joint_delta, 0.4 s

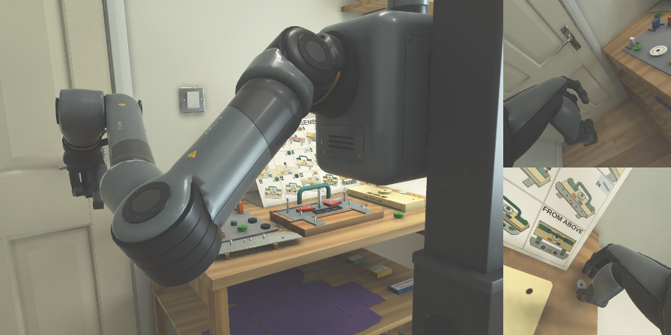R joints 25 75 -43 86 53 -40 42, 614 -506 31, 0 -1 -100, 97 -24 0, 32, tips 17 22 123, 26 71 124, 6 71 125, -13 40 67. L joints -28 48 33 133 58 -75 8, 402 469 151, 1 -1 -100, -100 0 -1, 19, tips 17 -22 107, 26 -71 109, 6 -44 75, -13 -41 67. Torso joints 677. Base. Camera -415 546 356, 87 -46 -18, -47 -88 -4

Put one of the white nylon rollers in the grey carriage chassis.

R493484496483495517498501t500500500i500500500m500500500r500500500 L500500500499500500500501t500500500i500500500m500500501r500500500 B500500500
